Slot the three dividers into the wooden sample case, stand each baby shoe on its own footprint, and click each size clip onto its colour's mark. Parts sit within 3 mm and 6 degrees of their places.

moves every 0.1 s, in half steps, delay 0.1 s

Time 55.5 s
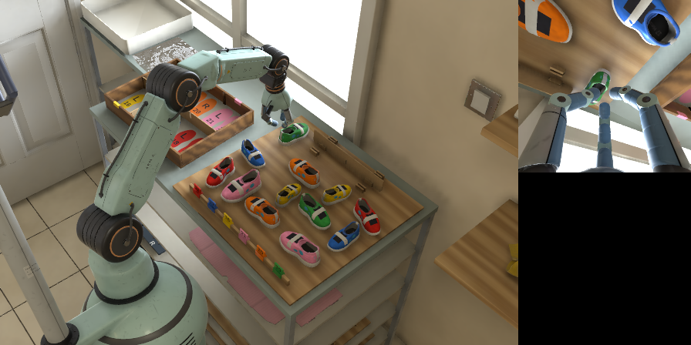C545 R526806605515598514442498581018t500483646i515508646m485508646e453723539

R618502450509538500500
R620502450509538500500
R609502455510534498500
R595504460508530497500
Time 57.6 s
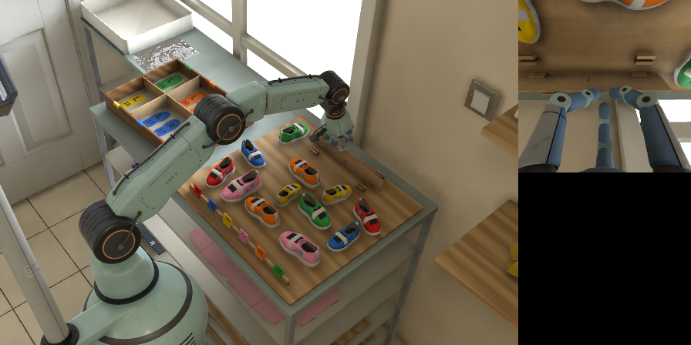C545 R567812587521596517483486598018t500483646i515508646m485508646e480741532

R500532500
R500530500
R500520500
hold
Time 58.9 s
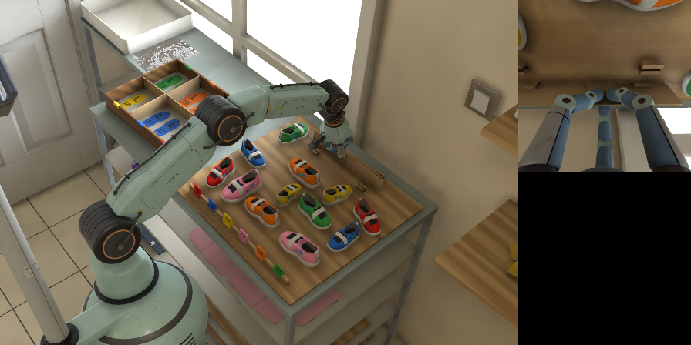C545 R567819587521596518483486598007t500489647i510506646m490506647e480743533

Rt500505500i496498500m500500499
Rt500506500i495498500
Rt500502499i498499499m504498499
Rt500505497i494497496m508495496
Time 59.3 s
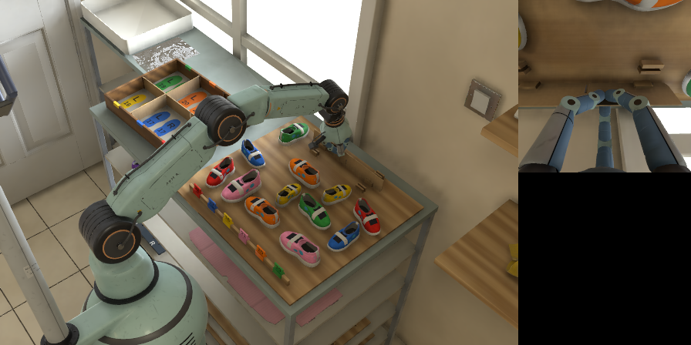C545 R567819587521596517483486598004t500492648i507504647m488507647e480743533

Rt500505496i493496495m510494495
R500498500t500507496i492496495m510494495
R500492500
R500486500
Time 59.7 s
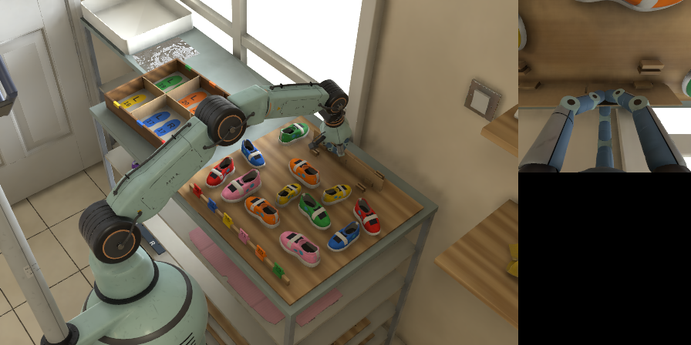C545 R567819587521596517483486598002t500493647i507503646m490506647e480743533

R500480500
R500476500
R502470501
R498462499
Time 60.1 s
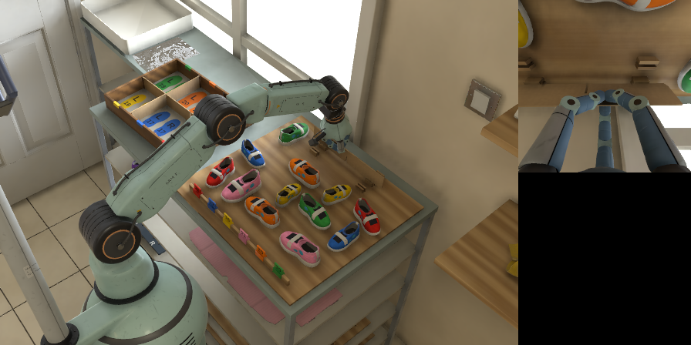C545 R567815587521596517483486598002t500493647i507503646m490506647e480742532

R494452495t500505498i495498498m506495497
R491446491
R491448491
R492466494
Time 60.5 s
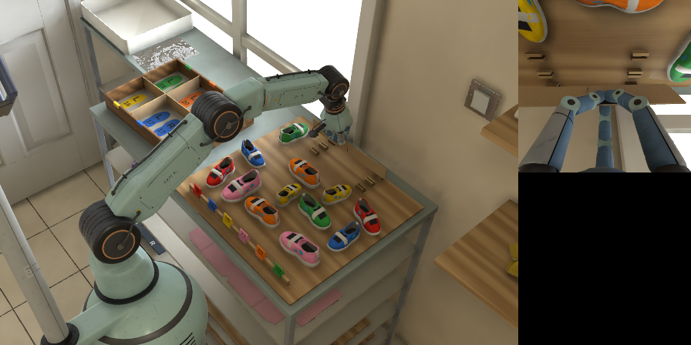C545 R566805586521596518483486598002t500493647i507503647m490506647e478737531

R496486498
hold
R500500500
hold
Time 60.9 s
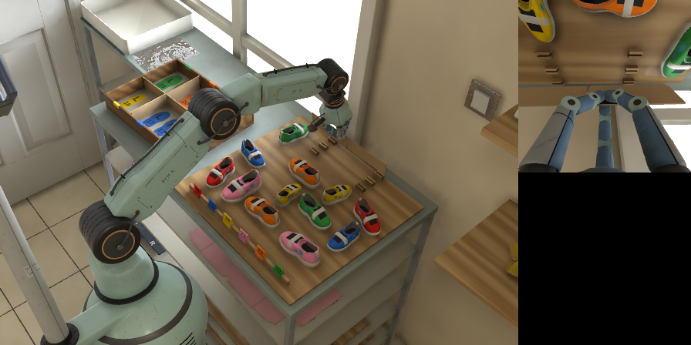C545 R565800585521596517483486598002t500493647i507503647m490506647e477735530

R491500505498498499500t500509495i489494493m512493493
R478500509498492499500t500515491i482490487m520488487
R455500516496482498500t500520488i477487482m524485482
R429498523492474498500t500519488
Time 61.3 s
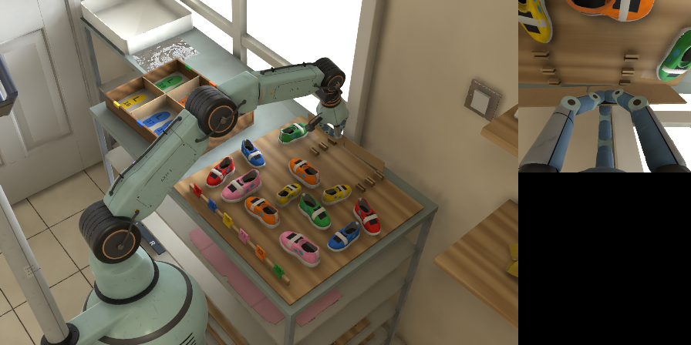C545 R561800587521596517479487597000t500493646i506503646m491506647e475734530

R406498530490466497500
R389498535489458499500t500521487i475486480m526484480
R381498538489456499500t500523484i472485476m529483476
R381500540489454499500t500525482i470484473m531481473
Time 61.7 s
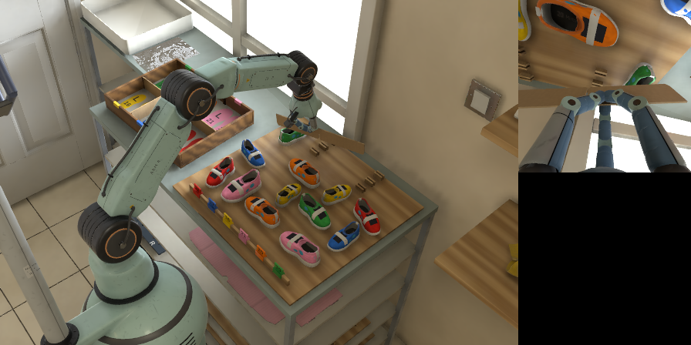C545 R540800594518597516453494588000t500494646i506503646m492505647e462723533

R381500540488454501500
R383500539488456501500
R381498540490454502500
R381498540490454502500
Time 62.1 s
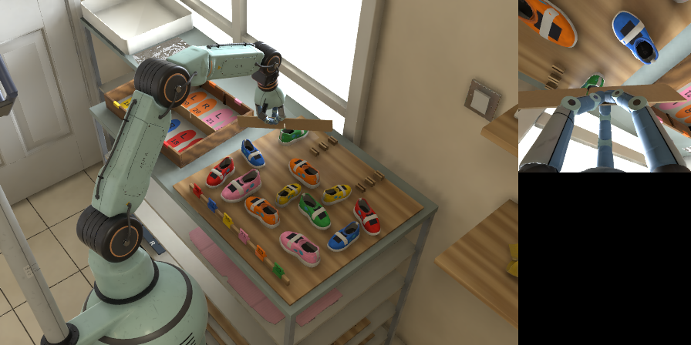C545 R514800603514598513426501567000t500494646i506503646m492506646e448716535

R381500540490454502500
R381500540492454503500t500522485i472485477m528483477
R381500540492454503500t500519488i476487482m524485482
R381498540491454505500t500518489i478488483m523486483
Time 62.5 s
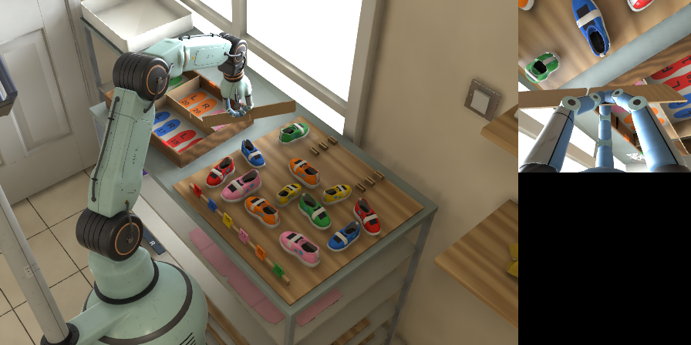C545 R487800612509599510407505537000t500494646i506503646m492506646e435713537

R381500540493454505500t500520487i475486480m526484480
R382500541495454506500t500523484i472485476m528482476
R390500538496458505500t500525482i470484473m531481473
R405502531496462505500
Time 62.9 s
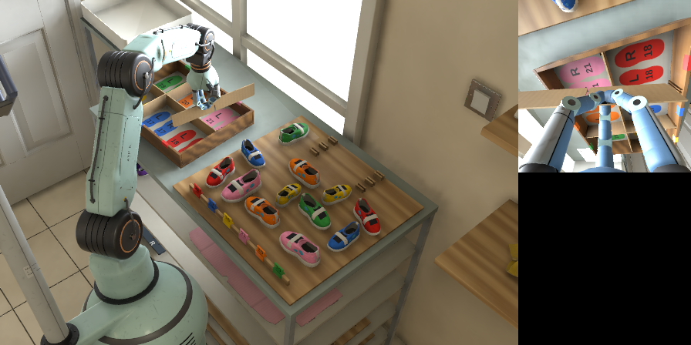C545 R461800621503600507400503502000t500494646i506503646m492506646e426713540

R428508525496470505500t500523485i472485477m528483477
R452514517498482504500t500519488i476487482m524485482
R471514510499490502500t500518489i478488483m523486483
R485508504499494502500
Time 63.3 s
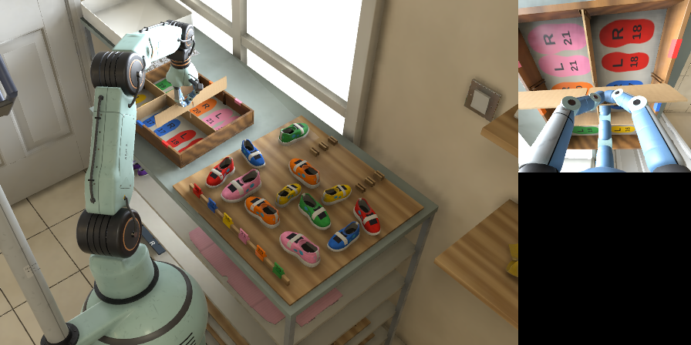C545 R447802626500600505401501483000t500494646i506503646m492506647e421716543

R495504502
hold
hold
hold
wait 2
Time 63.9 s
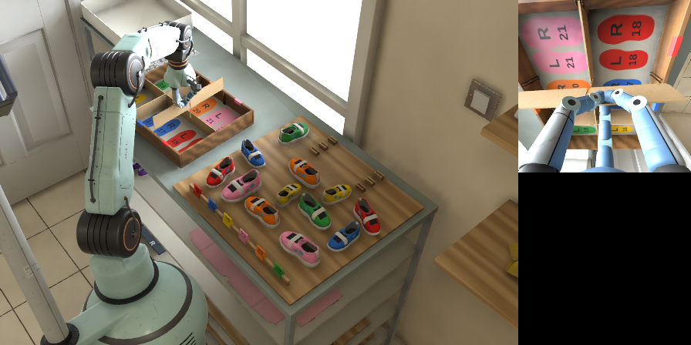C545 R445803626499600504402500481000t500494646i506503646m492506647e420716544

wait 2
R499504497502502501500
R499508497501504503500
R499508497501506503500
R501510498501504503500
R500510500
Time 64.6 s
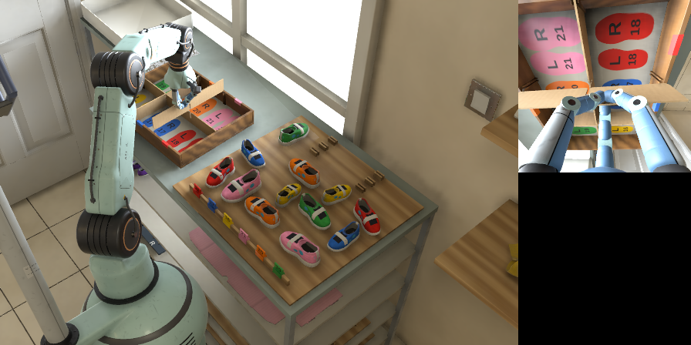C545 R445804626498600505401499484000t500494646i506503646m492506647e420716544

R500512500
R500514500
R500514500
R501508503
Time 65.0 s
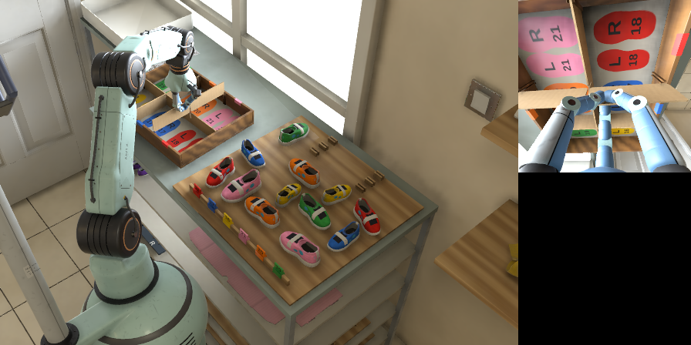C545 R445807625498600505401498484000t500494646i506503646m492506647e421717544

R505504504
R504504502
R500506500501500498500
R498506499t500520487i475486480m525484480
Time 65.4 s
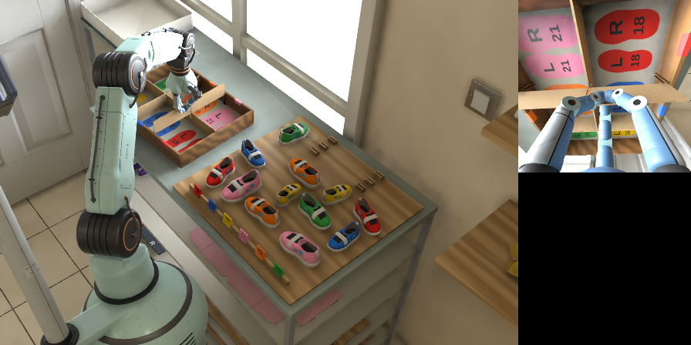C545 R446809626497600505401498484000t500494646i506503646m492506647e421717545

R497506496503500499500t500518489i478488483m523485483
hold
R500502500
R499504502
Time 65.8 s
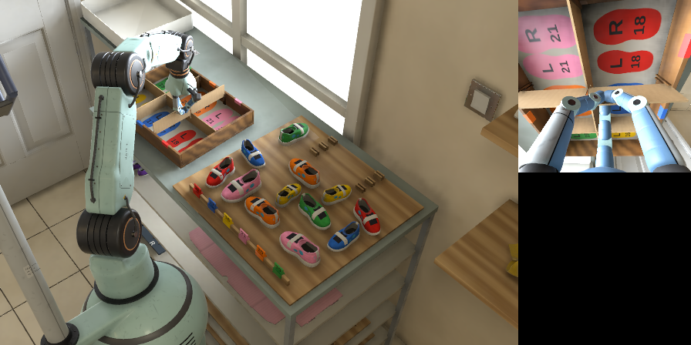C545 R445810625498600507401499484000t500494646i506502646m492505647e420717544

R500504500
R500502500
hold
hold
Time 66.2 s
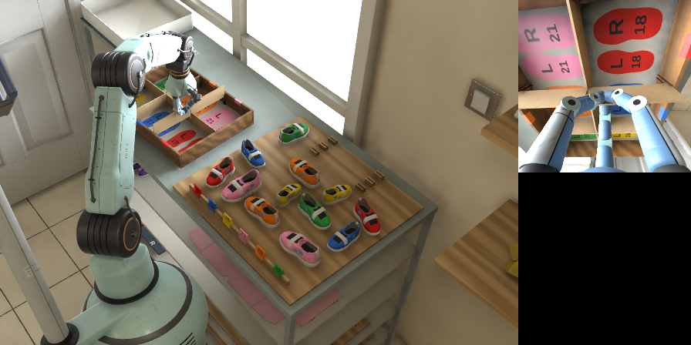C545 R445811626498600507401499484000t500494646i506502646m492506647e420717545

R498504499
R499506497
R502508501
R504510502
R500510500
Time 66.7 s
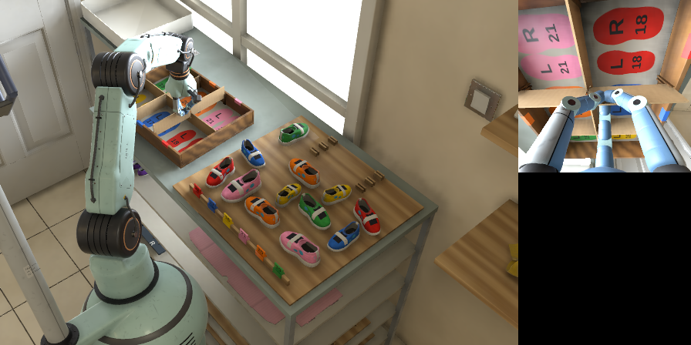C545 R445812626498600507401499484000t500494646i506502646m492505647e421717545

R497508496
R498508499
R503510504
R500510500t500521486i475487480m526484479
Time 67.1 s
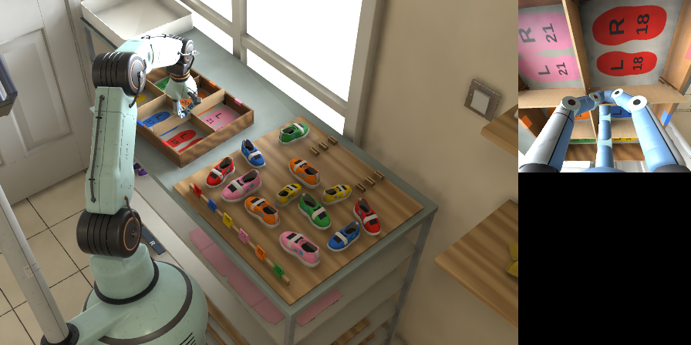C545 R445814626498600507401499484000t500494646i506502646m492505647e421718545

R497508496t500518488i478488483m523486482
R498508499m523486483
R503508504
R500510500t500521487i475487480m526484480
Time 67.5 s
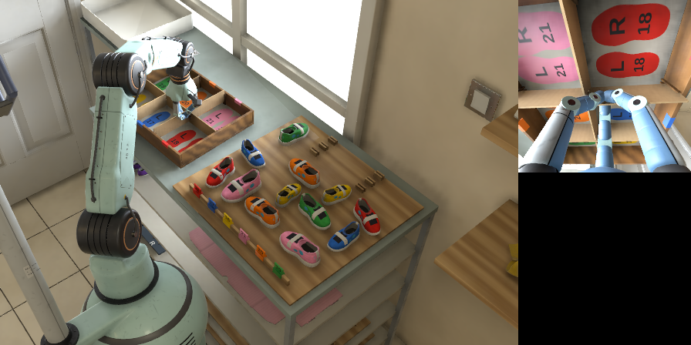C545 R445816626498600507401499484000t500494646i506502646m492505646e421718546

R497508496t500518489i478488483m523486483
R500508500
R503508504
R502508501
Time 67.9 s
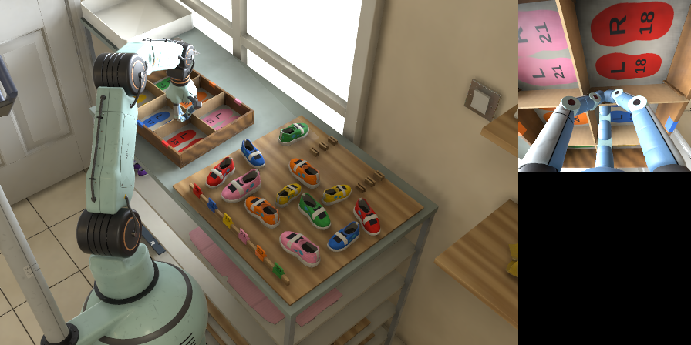C545 R445818626498600507401499484000t500494646i506502646m492505647e421719547

R500508500
R498506499
hold
hold
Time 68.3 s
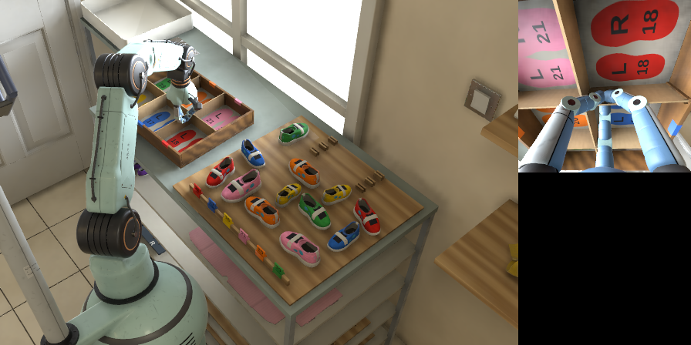C545 R445819626498600507401499484000t500494646i506502646m492505646e421720547

Rt500515491i481490487m519488487
Rt500505497i493497496m507496496
Rt500499500i501500500m499501500
Rt500497500i503502500m497502500
Rt500495500i504503500m496502500
Rt500495500i504503500m496502500
R500500500t500495500i504503501
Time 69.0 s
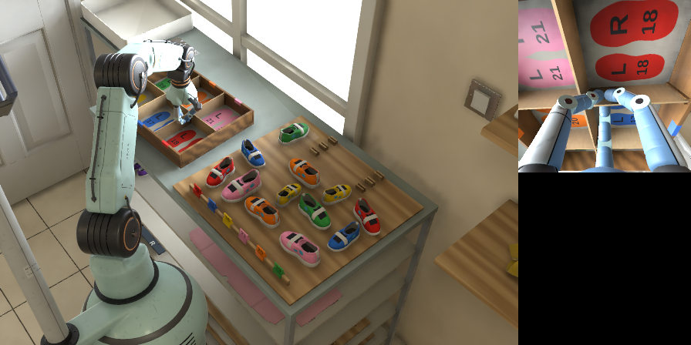C545 R445819626498600507401499484007t500489647i509504646m488507647e421720547

Rm499500500
R500496500t500499500m501499500
R500486500i500501500
R500470500i500501500
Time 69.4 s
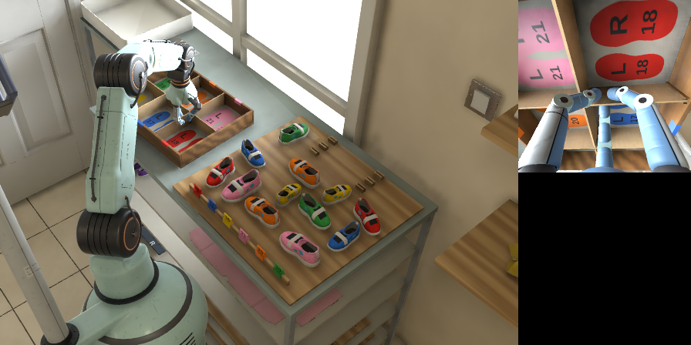C545 R445819626498600507401499484013t500486647i512506647m487508647e421720547

R502454501
R503446499
R512456490498504499500
R524472478498508499500
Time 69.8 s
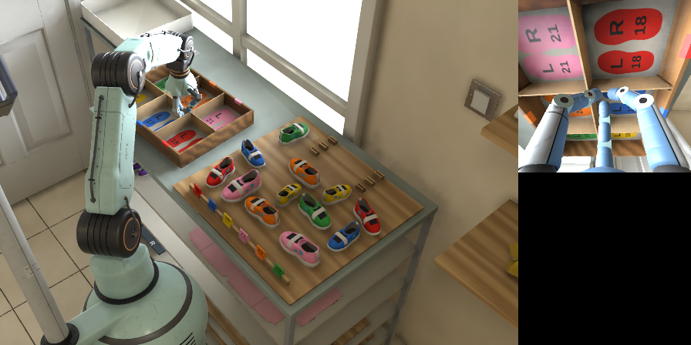C545 R446809625499600507401500485012t500486647i512507647m488507647e421717544

R546486460500512500500
R563496444499516502500
R578500431497522501500
R587500422497524501500
